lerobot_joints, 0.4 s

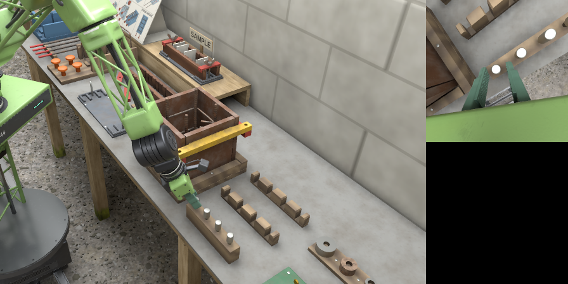R joints 16 44 106 60 23 -104, 903 -152 76, 37 25 -89, 55 -83 0, 36. Torso joints 623. Base. Camera 1168 -975 950, -21 77 -61, 95 30 5
{"j1.pos": 15.7, "j2.pos": 44.0, "j3.pos": 106.1, "j4.pos": 60.4, "j5.pos": 23.0, "j6.pos": -104.3, "grip.pos": 34, "t1.pos": 623.3, "forward.pos": 0.0, "left.pos": 0.0, "turn_left.pos": 0.0}

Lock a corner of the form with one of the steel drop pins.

{"j1.pos": 15.4, "j2.pos": 44.7, "j3.pos": 105.9, "j4.pos": 61.7, "j5.pos": 22.6, "j6.pos": -105.5, "grip.pos": 34, "t1.pos": 623.4, "forward.pos": 0.1, "left.pos": 0.0, "turn_left.pos": 0.0}
